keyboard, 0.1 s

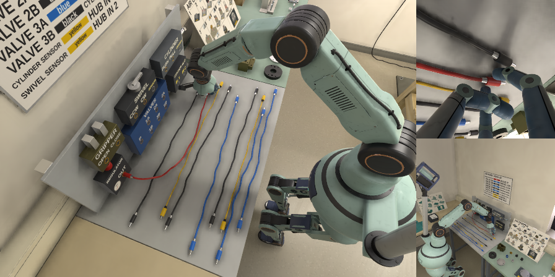R -1 773 691, 9 95 31, 27 -33 91, 30, tips 0 28 102, 18 10 146, -18 11 146. Base. Camera 787, 1 86 51, 100 -1 0

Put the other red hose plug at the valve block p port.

> x3 index -3 -1 0 middle 3 -2 0
